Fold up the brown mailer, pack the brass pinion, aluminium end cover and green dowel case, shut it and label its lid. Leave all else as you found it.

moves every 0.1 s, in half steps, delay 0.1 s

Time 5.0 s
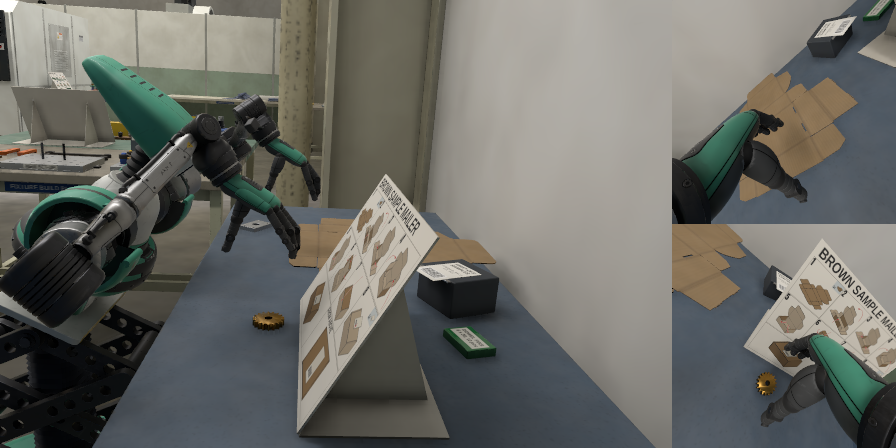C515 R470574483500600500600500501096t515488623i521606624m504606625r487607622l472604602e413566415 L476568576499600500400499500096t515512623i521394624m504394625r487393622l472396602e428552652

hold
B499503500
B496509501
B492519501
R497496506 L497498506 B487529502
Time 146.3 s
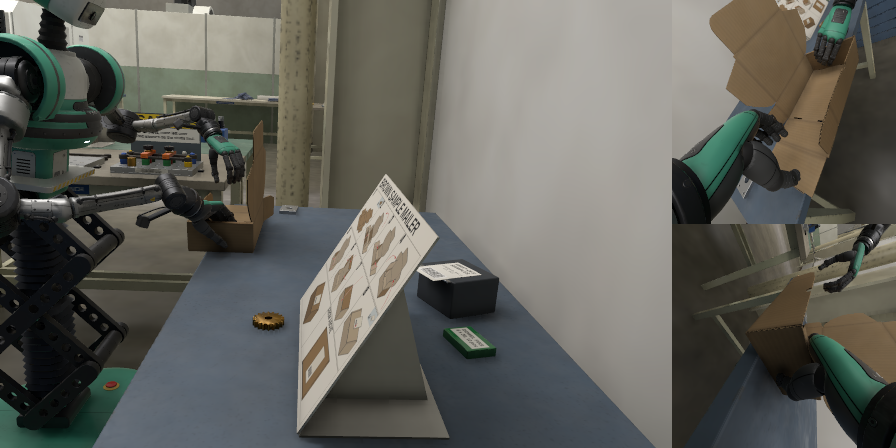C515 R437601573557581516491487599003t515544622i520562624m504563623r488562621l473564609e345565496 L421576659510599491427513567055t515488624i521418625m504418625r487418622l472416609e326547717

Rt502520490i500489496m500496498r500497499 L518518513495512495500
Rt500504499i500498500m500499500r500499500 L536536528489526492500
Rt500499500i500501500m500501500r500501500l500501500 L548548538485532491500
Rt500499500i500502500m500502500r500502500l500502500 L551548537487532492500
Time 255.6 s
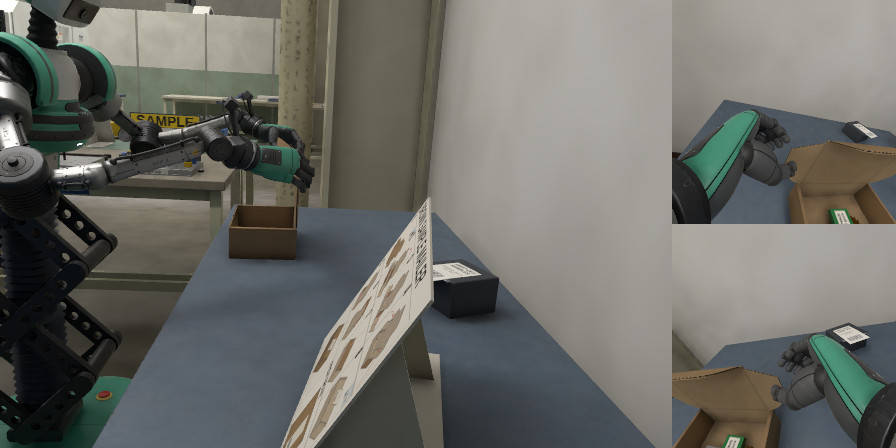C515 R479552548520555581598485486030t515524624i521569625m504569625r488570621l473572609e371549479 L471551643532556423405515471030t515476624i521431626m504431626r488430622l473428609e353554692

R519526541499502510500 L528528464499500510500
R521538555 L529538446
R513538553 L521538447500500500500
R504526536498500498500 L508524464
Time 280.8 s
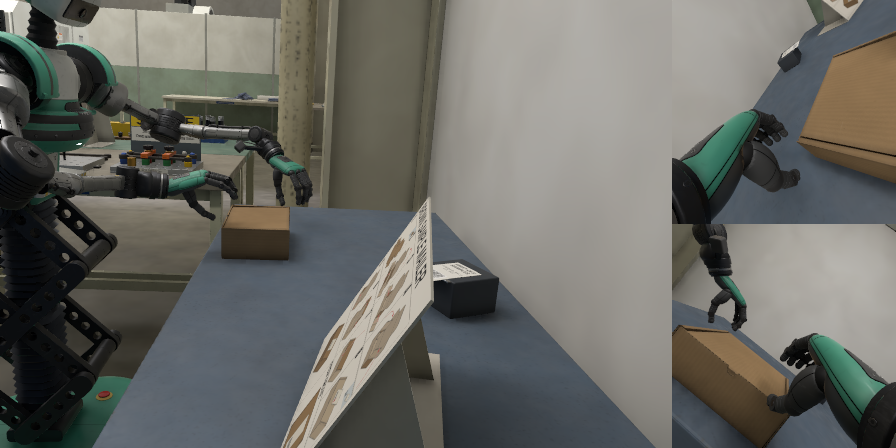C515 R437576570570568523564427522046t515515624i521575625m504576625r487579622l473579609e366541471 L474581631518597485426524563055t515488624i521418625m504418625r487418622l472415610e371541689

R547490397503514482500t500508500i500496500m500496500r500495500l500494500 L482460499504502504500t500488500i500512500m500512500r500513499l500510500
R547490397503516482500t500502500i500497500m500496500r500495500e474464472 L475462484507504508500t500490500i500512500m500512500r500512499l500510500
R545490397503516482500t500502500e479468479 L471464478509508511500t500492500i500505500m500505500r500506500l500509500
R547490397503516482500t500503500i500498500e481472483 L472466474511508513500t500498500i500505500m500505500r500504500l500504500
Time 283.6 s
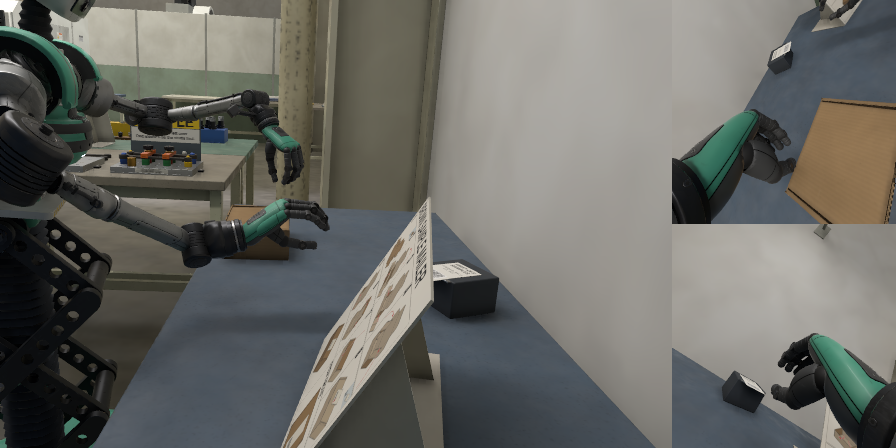C515 R499570496587542524541409511028t515526624i521568625m504569625r488569622l473571609e407529420 L470563599501600500417501556020t515471624i521436625m504435625r487435621l472433610e374532645

B516437537
B515443533
B512450529
B510459524
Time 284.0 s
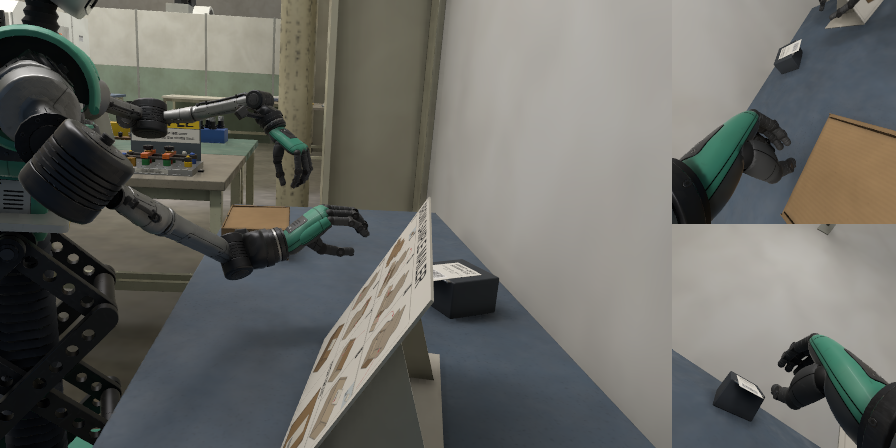C515 R514571491584542533540409515028t515526624i521568625m504569625r488569622l473571609e430529406 L476563591500600500412500548020t515471624i521436625m504435625r487435621l472433610e376532627

B507469518
B505481512
B502491505
hold
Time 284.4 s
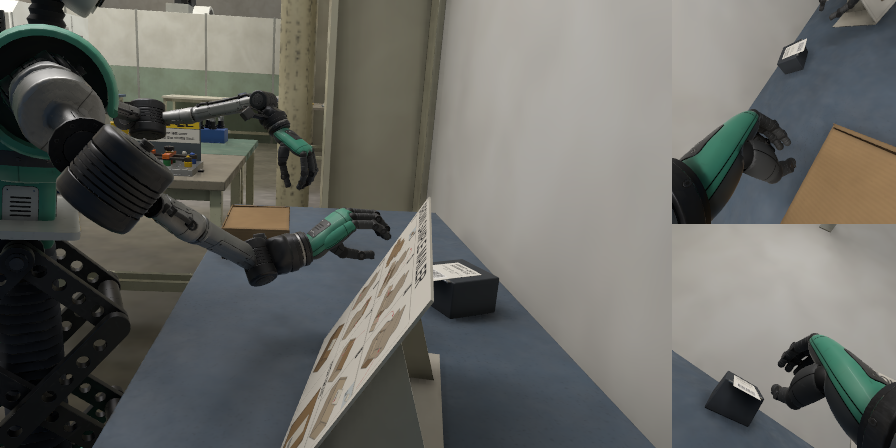C515 R521571489583542536539409516028t515525624i521568625m504569625r488569622l473571609e439529402 L478563587500600500411500545020t515471624i521436625m504435625r487435621l472433610e378532620

hold
hold
hold
hold
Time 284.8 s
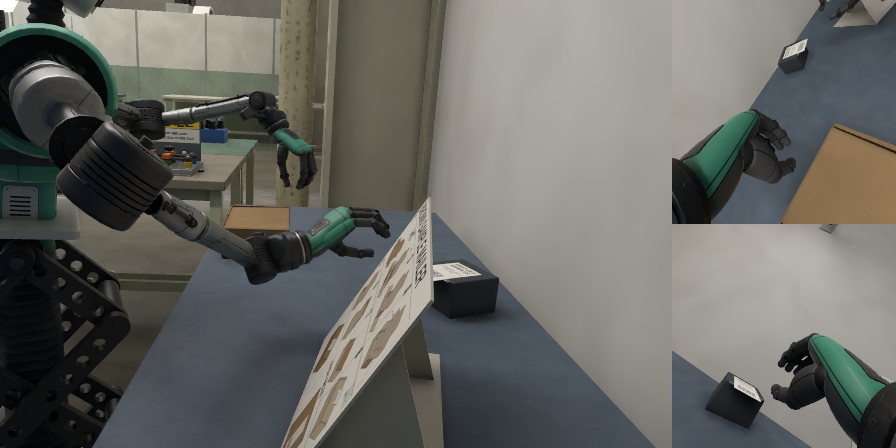C515 R520570489583542536539409517028t515525624i521568625m504569625r488569622l473571609e439529402 L478563588501600500411501545020t515471624i521436625m504435625r487435621l472433610e378532620

hold
hold
R527528512
R557558524
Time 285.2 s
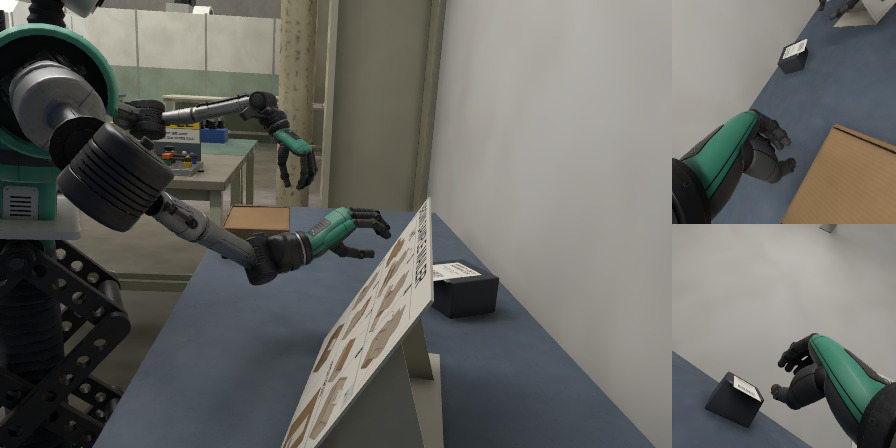C515 R522572490583542536539409517028t515526624i521568625m504569625r488569622l473571609e440531403 L478562588501600500411501545020t515471624i521436625m504435625r487435621l472433610e378532620

R575578532
R572572530
R546546521
R517518510
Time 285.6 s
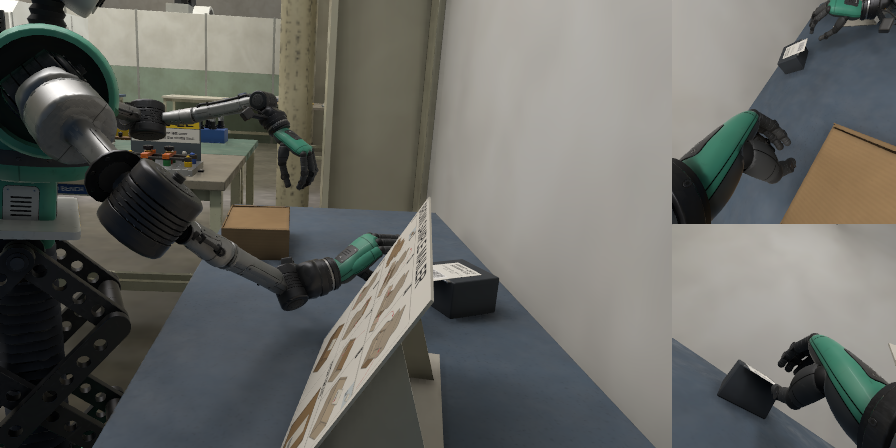C515 R535586496583542536539409517028t515525624i521568625m504569625r488569622l473571609e446542415 L478563588500600500411500545020t515471624i521436625m504435625r487435621l472433610e378532620

hold
hold
R498500499
R507502503
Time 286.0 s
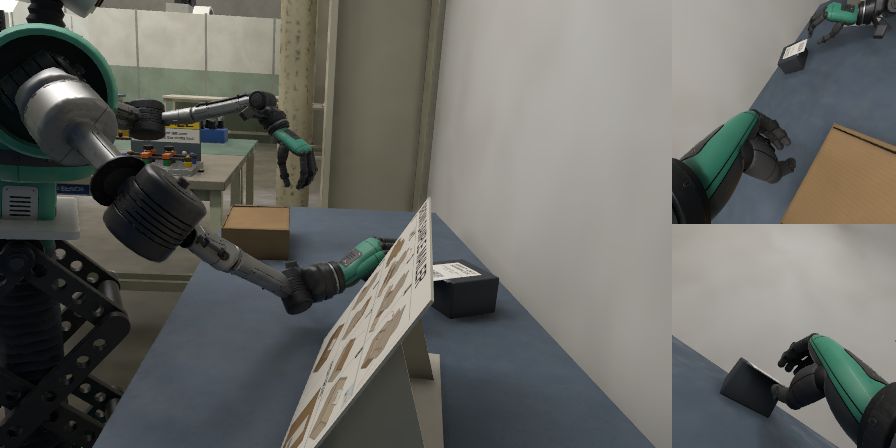C515 R535586496583542536539409517028t515525624i521568625m504569625r488569622l473571609e446542415 L478563588501600500411501545020t515471624i521436625m504435625r487435621l472433610e378532620

R522504510
R534506518
R537506519
R537506519
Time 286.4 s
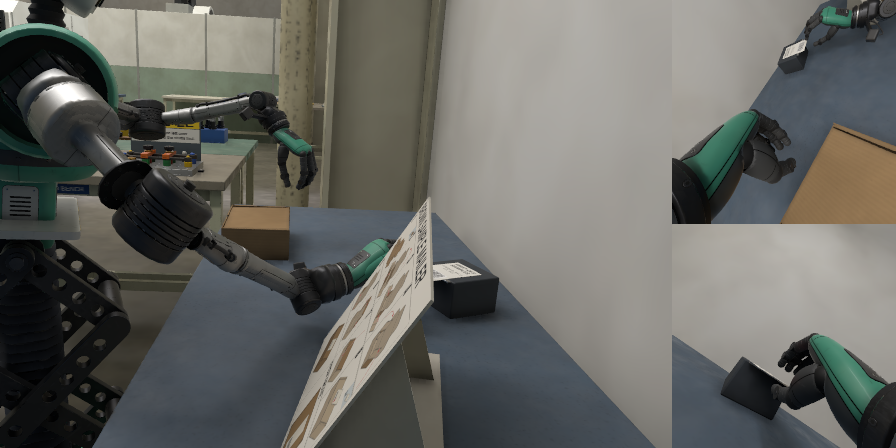C515 R540587499583542536539409517028t515525624i521568625m504569625r488569622l473571609e448545420 L478563588501600500411501545020t515471624i521436625m504435625r487435621l472433610e378532620

R536506518
R529506513
hold
R504500502
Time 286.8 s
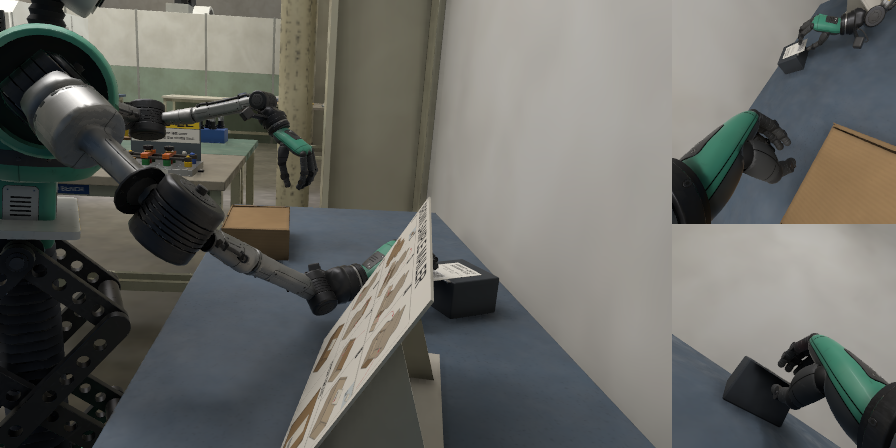C515 R546588502583542536539409517028t515525624i521568625m504569625r488569622l473571609e450547425 L478563588501600500411501545020t515471624i521436625m504435625r487435621l472433610e378532620

hold
Rt500506500i500496500m500495500r500495500l500495500
hold
Ri500496500m500494500r500495500l500495500
Rt500504500i500496500m500494500r500495500l500495500
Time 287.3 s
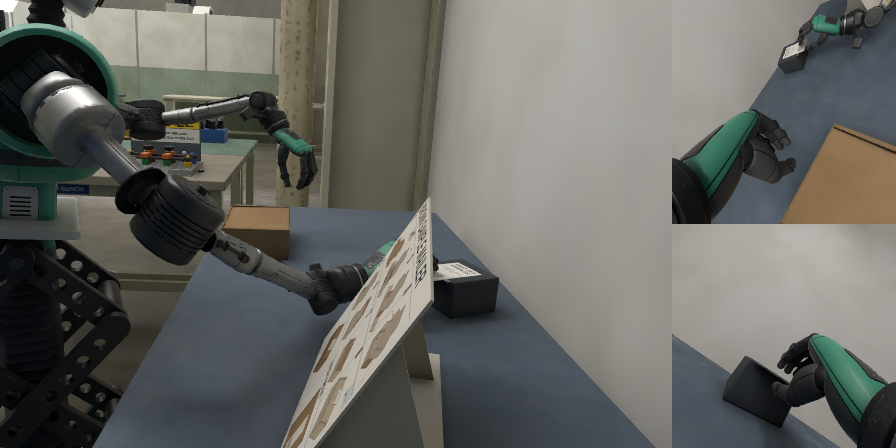C515 R546589502583542536539409517018t515531624i521565625m504564626r488564622l473566609e450547425 L478563588501600500411501545020t515471624i521436625m504435625r487435621l472433610e378532620

Rt500504500i500496500m500495500r500495500l500495500
Rt500504500i500496500m500494500r500495500l500495500
Rt500504500i500496500m500494500r500495500l500495500
Rt500504500i500496500m500494500r500495500l500495500
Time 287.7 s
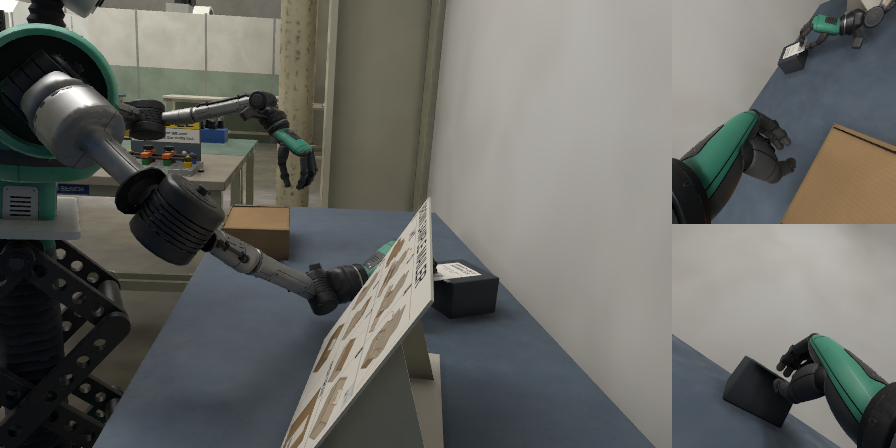C515 R546589502583542536539409517009t515535624i521561625m504558626r488559622l473561609e450547425 L478563588501600500411501545020t515471624i521436625m504435625r487435621l472433610e378532620

Rt500505500i500495500m500494499r500495500l500495500
Rt500505500i500495500r500495500l500495500
Rt500505500i500495500m500499499r500496500l500496500
Rt500500499i500495500
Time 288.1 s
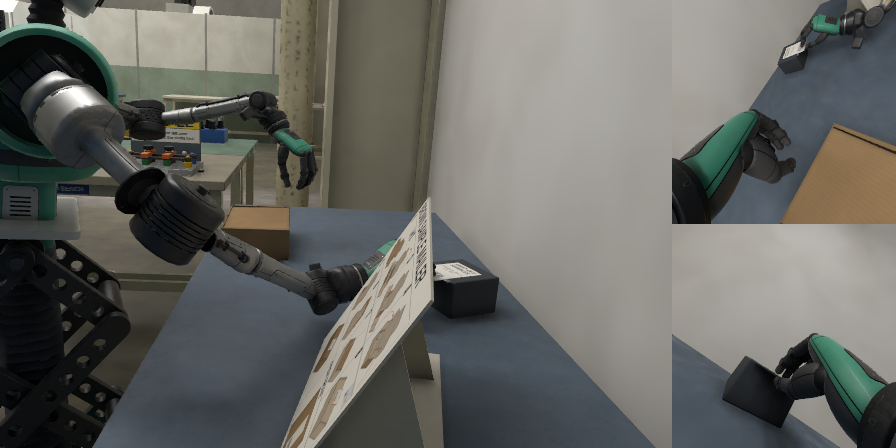C515 R546588502583542536539409517000t515539625i521554626m504554626r487552622l473554609e450547425 L478563588501600500411501545020t515471624i521436625m504435625r487435621l472433610e378532620

Rt500505498i500499499m500497499r500496500l500496500
Rt501510496i500497498m500496498
Rt501515495i499495497m500495498r500498499
Rr501497498
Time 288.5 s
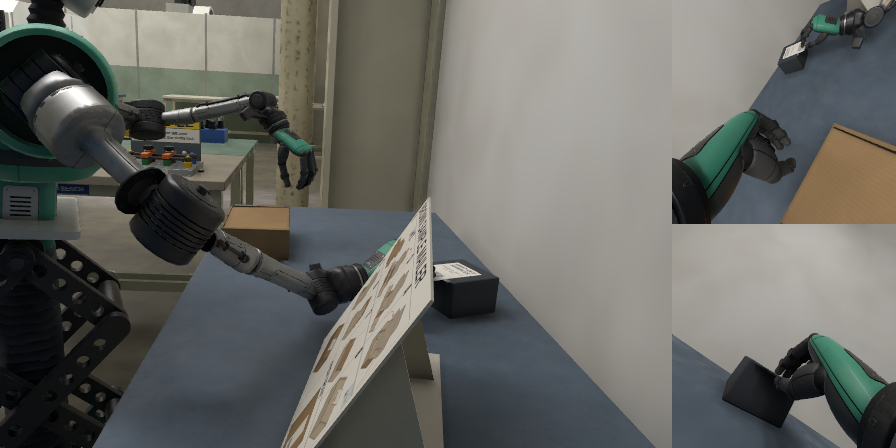C515 R546588502583542535539409517000t515539624i521553625m504553625r487551623l472551609e450547425 L478563588501600500411501545020t515471624i521436625m504435625r487435621l472433610e378532620

Rr501496498
Rr501497498
hold
hold
R496488498e503488493
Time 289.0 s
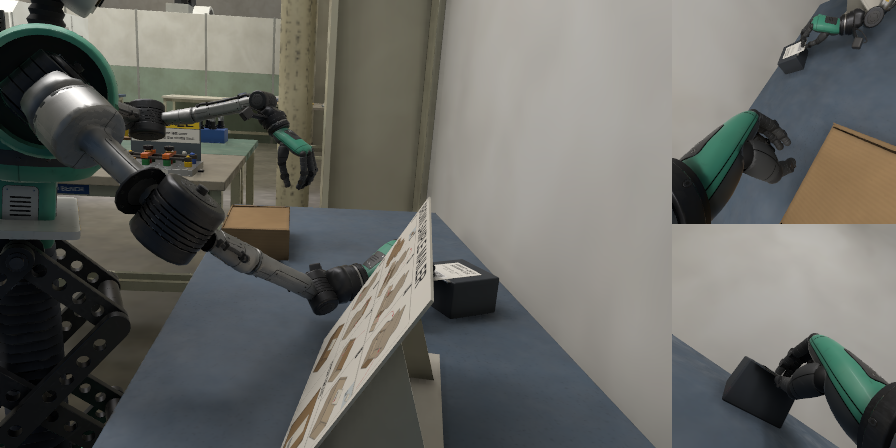C515 R546588502583542535539409517000t515541624i520553625m504553626r487551622l473550609e450547425 L478563588501600500411501545020t515471624i521436625m504435625r487435621l472433610e378532620

R493474497
R489464495
R485462493
R484460493t501510496i500494498r500499500
